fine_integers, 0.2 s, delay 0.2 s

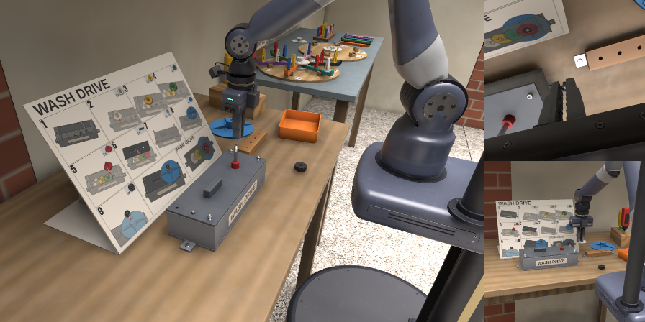R 474 114 97, 0 0 -100, 0 -100 0, 8. Base. Camera 154 855 493, 33 -79 -51, -91 -41 4
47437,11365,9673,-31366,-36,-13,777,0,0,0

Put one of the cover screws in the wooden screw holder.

47840,327,7422,-31421,-33,-63,114,5,-5,0
